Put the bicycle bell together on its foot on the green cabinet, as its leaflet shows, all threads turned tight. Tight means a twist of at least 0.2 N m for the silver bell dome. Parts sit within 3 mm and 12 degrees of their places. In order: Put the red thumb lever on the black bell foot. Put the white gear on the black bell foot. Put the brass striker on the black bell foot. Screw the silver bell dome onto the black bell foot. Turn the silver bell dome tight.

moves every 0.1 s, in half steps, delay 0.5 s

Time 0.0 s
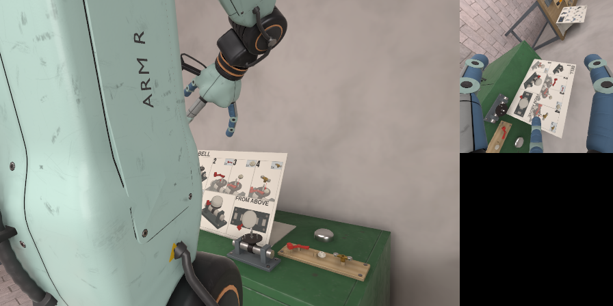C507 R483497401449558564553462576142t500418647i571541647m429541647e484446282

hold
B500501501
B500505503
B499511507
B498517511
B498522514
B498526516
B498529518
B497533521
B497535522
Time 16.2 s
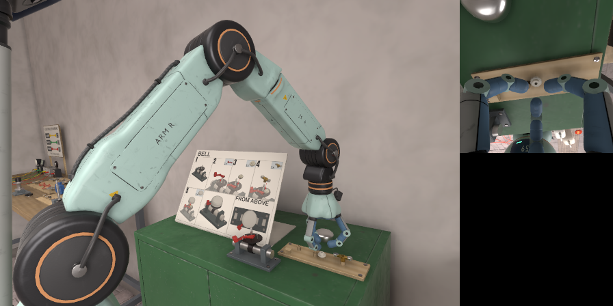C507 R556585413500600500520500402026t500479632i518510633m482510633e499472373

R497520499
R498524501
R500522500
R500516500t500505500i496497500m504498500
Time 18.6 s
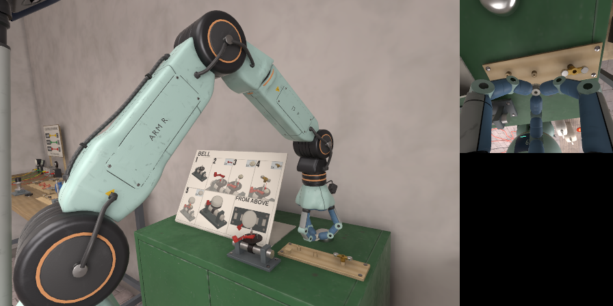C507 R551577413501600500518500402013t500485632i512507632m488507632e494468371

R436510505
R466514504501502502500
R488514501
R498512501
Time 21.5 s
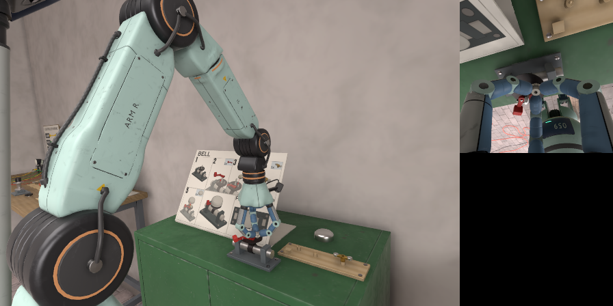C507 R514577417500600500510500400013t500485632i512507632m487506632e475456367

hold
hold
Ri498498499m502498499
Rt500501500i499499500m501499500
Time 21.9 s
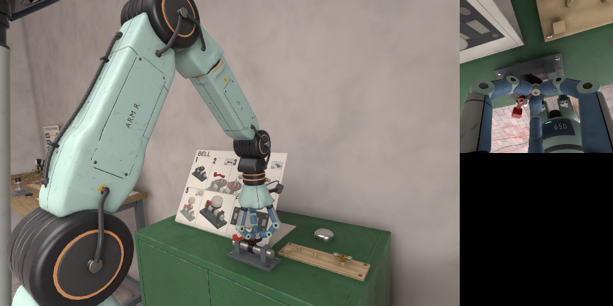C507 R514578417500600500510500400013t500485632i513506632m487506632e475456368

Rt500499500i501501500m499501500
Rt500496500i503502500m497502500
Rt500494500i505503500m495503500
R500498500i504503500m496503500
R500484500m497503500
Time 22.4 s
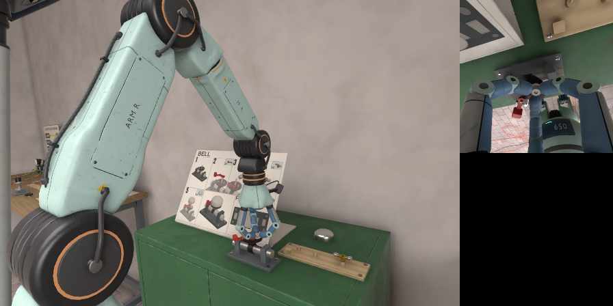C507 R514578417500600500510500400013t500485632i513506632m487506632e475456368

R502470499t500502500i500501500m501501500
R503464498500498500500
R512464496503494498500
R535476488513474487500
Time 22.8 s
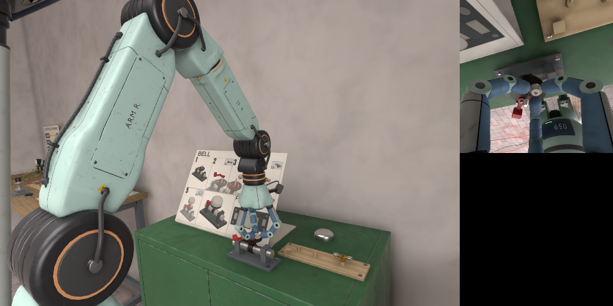C507 R514578417500600500510500400021t500480632i516508632m484508632e475457368

R560490481521452474500
R574500473518436463500
R578504473515430458500
R587508472505424458500
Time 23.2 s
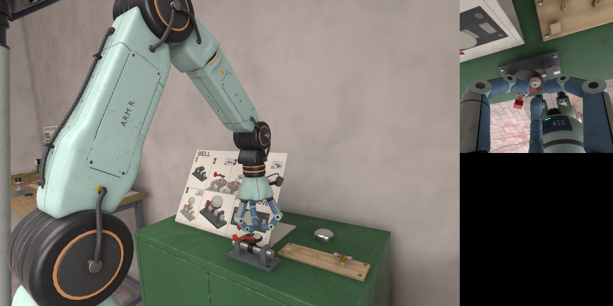C507 R516571416501600501512501401022t500481632i517510632m484509632e473454364

R599512468489416459500
R607518468475410467500
R608524470464410479500
R606532471458406495500
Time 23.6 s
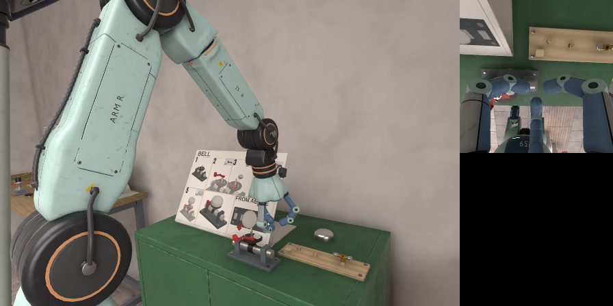C507 R529570413517597516547506412022t500482632i517510632m484509632e471452359

R595540476455406516500
R577544481456416528500
R544540489468438527500
R518528498484462519500
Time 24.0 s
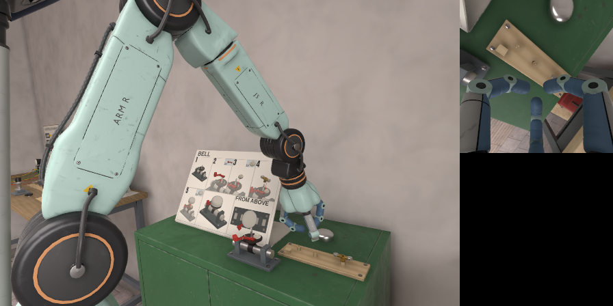C507 R550573406529593522589483458022t500482632i517510632m484509632e478454358

R504514499493482507500
R500504500498496501500
hold
R500500500
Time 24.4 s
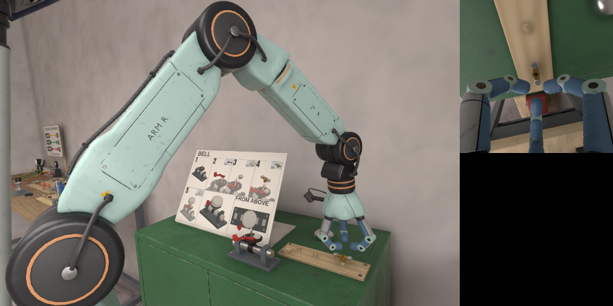C507 R568581401506600505597493525022t500482632i517510632m484509632e499468365

R500502500
R498506501500502500500
R499514503
R499520503
R500522500
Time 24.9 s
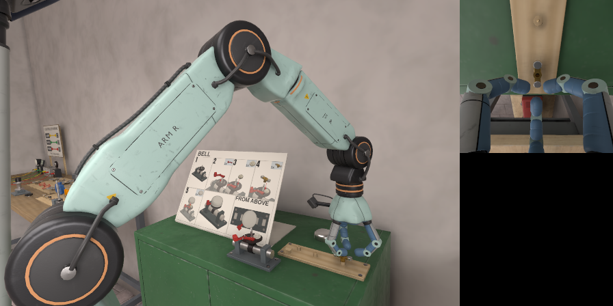C507 R569584400500600500593500537022t500482632i517510632m484509632e505474368

R500520500
R500514500t500504500i496498500m504498500
hold
Rt500504500i496498500m504498500
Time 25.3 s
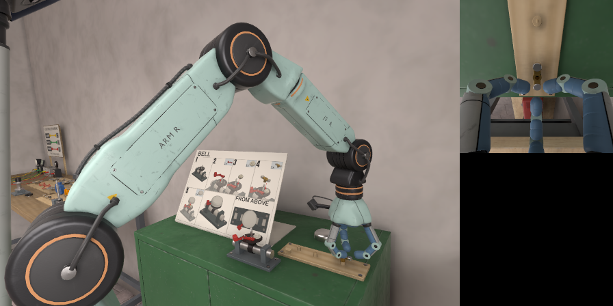C507 R569586401500600500593500536022t500482632i517510632m484509632e505475368

Rt500504500i496498500m504498500
Ri496498500m504498500
Rt500499500i500499500m500499500
Rt500501499i498498498m502498498
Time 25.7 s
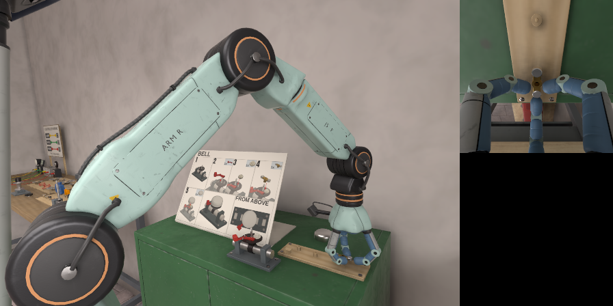C507 R569590401500600500593500536018t500484632i515509632m486508632e507476369

Rt500503497i495497495m505497495
Rt500505497i493496495m507497495
Rm506497496
R500494500
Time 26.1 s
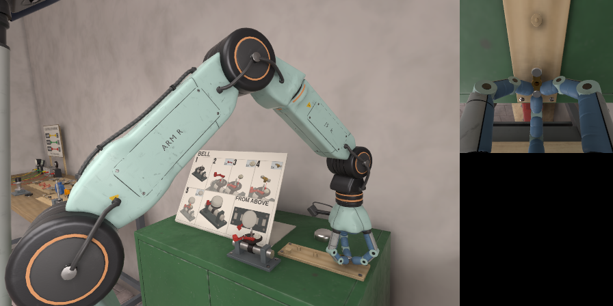C507 R569590401500600500593500536010t500487633i512507633m489507633e507476369

R500480500
R492460503m505497498
R477438506
R451426514
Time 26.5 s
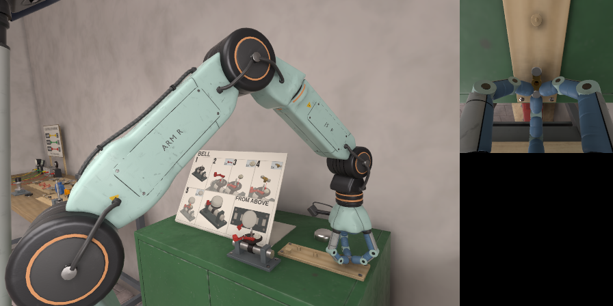C507 R569590401500600500593500536008t500488631i511507631m490506631e507476369

R418428522
R396442528
R382454533500500500500
R376470534
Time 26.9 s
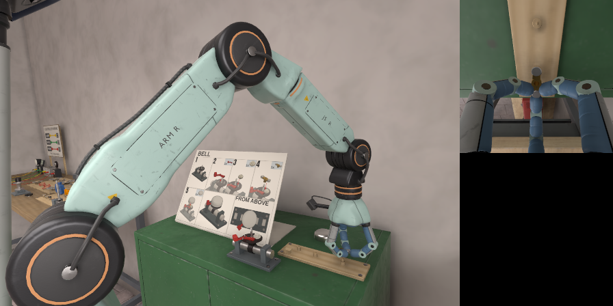C507 R568584401500600500593500536008t500488632i511506631m490505631e505474368

R373482534
R377492533
R394500529
R420508521
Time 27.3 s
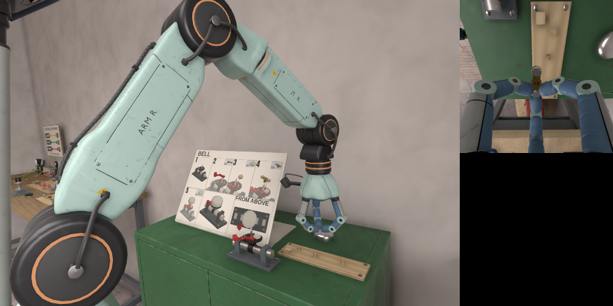C507 R549570406500600500593500536008t500488632i511506631m490505632e491463366

R451514514i495496497
R478514508
R494512502
R500510500
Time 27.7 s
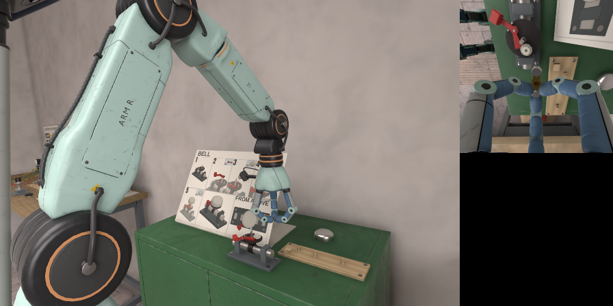C507 R523566413501600500593499536008t500488632i511506631m490505632e475454363

hold
hold
hold
hold
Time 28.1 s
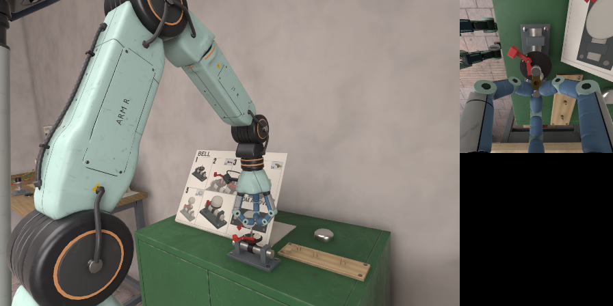C507 R514569416500600500593500536008t500488632i511506632m490505632e471453363

R501502497500502500500
R502504496500504500500
R501506497
R500508500
R500508500
R500506500
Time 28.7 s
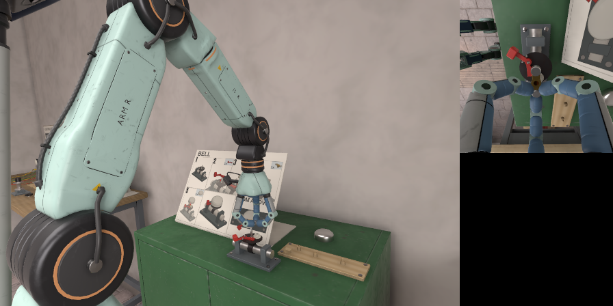C507 R514570416500600500593500536008t500488632i511506632m490505632e472454363

R500504500
R500506500
R498508501
R498510501
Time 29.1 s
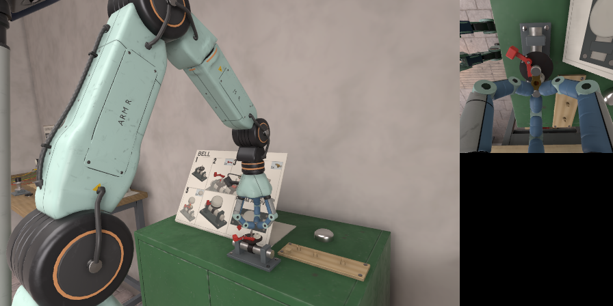C507 R514571416500600500594500534008t500488632i511506632m490505632e472454364

R500512500
R500512500
R500510500
R500508500t500504497i495495496m505498497
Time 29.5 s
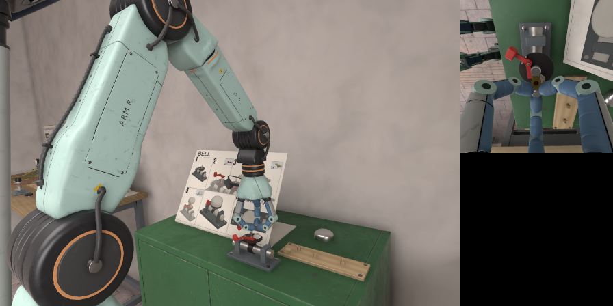C507 R514573416500600500594500534008t500488632i511506632m490505632e473454364

R500506500
R500504500
Rt500504498i496496497m504498497
R500502500t500503499i497497498m502499499
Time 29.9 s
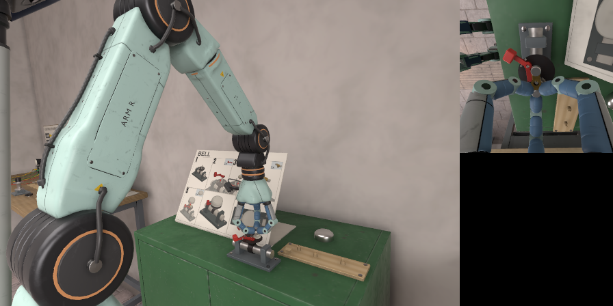C507 R514575416500600500594500534008t500488632i511506632m490505632e474455366

hold
R500500500t500503498m502499498
Rt500502499i498498499m502499499
Rt500500499i499500500m501500500
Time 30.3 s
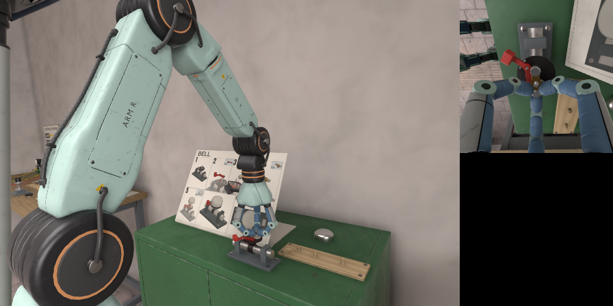C507 R514576416500600500594500534008t500488631i512506632m490506632e474455366

Rt500498500i502501500m498501500
Rt500496500i504502500m497502500
R500496500t500495500i505503500m494503500
R500486500
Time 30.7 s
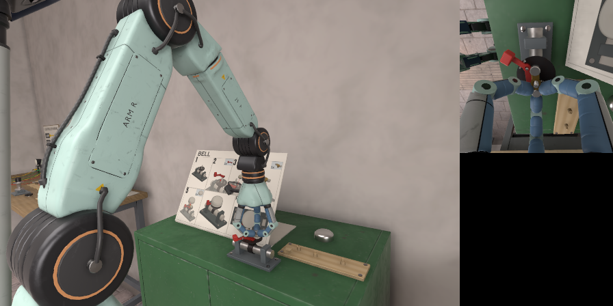C507 R514576416500600500594500534009t500487632i512506632m490506632e474456366

R500474500i502502500
R500462500
R500458500
R500464500
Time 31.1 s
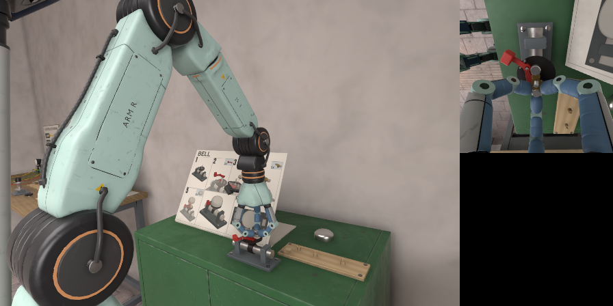C507 R514576416500600500594500534013t500485632i514507632m489507632e474455366

R500478500
hold
hold
hold
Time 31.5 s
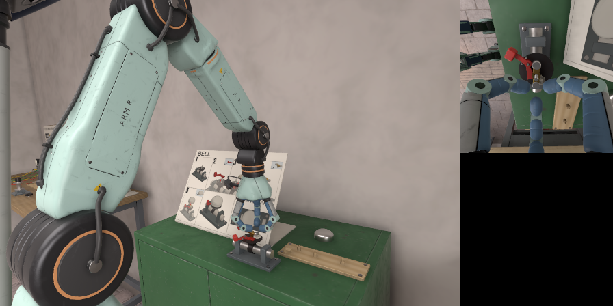C507 R514571416500600500594500534022t500481632i517510632m484509632e472454364

hold
Rt500499501
Rt500493506i505503506m494503506
Rt500479513i521512514m479513514
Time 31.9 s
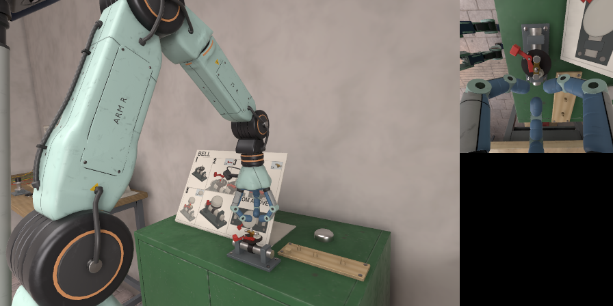C507 R514566416500600500594500534022t500481632i517510632m484509632e470452361

Rt500457515i535521515m464521515
Rt500449508i542525508m457525508
Rt500461501i535520501m465520501
Rt500479497i521512497
Rm491505498
hold
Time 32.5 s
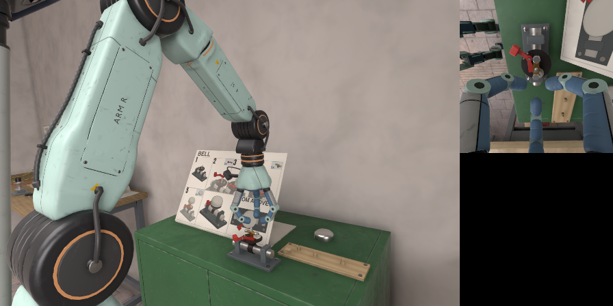C507 R514566416500600500594500534038t500473639i524514640m477513639e470453361

Rt500498500
Rt500499500
Rt500505500i495497500m504498500
R506498498503496498500t500513500i489494500m510494500
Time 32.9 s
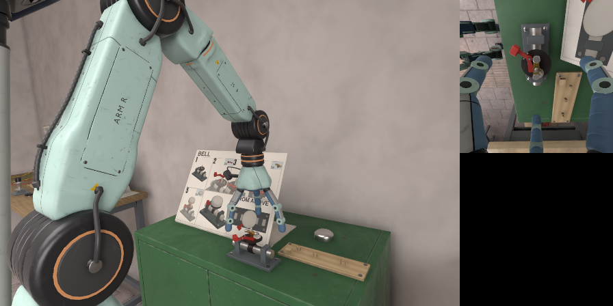C507 R514566416500600500594500534142t500421647i568539648m432539648e470453361

R517496496507488493500t500512500i490494500m510494500
R529496492513478487500t500510500i490494500m509495499
R538498491518468480500t500506500i490494500m509495499
R551498489521458471500t500505500i490494500m509495500
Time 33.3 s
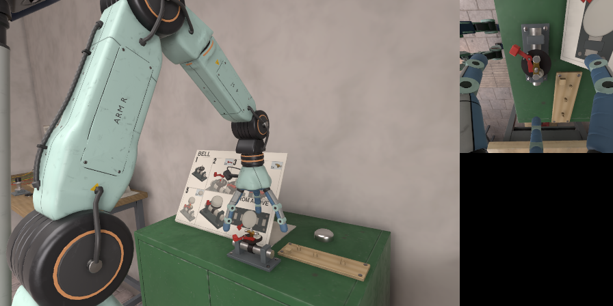C507 R514566416500600500594500534142t500417647i571541646m429541647e470453361

R563500489520452462500t500505500i490494500m510494500
R570502493517448457500t500507500i490494500m510494500
R572504499508450458500t500508500i490494500m510494500
R574506509498450462500t500508500i490494500m510494500
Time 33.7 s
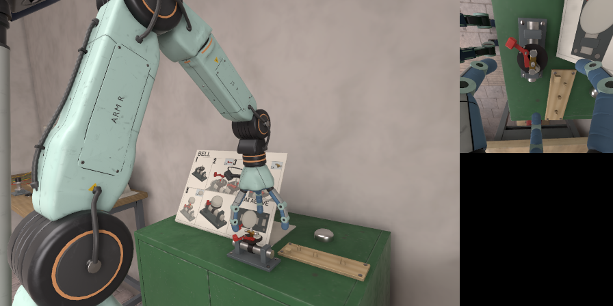C507 R518565415505600505591493542121t500431647i559534647m441534647e469452359

R573508518490450468500t500508500i496498500m504498500
R571510529486450473500t500508500i496498500m504498500
R567510537482452478500t500509500m504498500
R561512546480452482500t500501500i499499500m501499500
